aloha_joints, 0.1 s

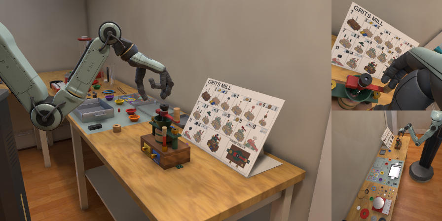R joints 90 21 125 2 -105 -1, 108 -542 1053, 1 -8 -100, 4 -100 8, 46, tips 19 23 149, 30 89 150, 8 89 150, -13 49 79. Torso joints 661. Base. Camera -849 -451 1327, 94 -13 -33, -14 -99 0
[1.569, 0.367, 2.188, 0.036, -1.831, -0.017, 0.40, 0.019, 0.023, 0.149, 0.030, 0.089, 0.150, 0.008, 0.089, 0.150, -0.013, 0.049, 0.079, 0.661, 0.000, 0.000, 0.000]

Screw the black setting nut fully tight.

[1.694, 0.314, 2.302, 0.190, -1.858, -0.114, 0.40, 0.019, 0.023, 0.149, 0.030, 0.089, 0.150, 0.008, 0.089, 0.150, -0.013, 0.049, 0.079, 0.661, 0.000, 0.000, 0.001]
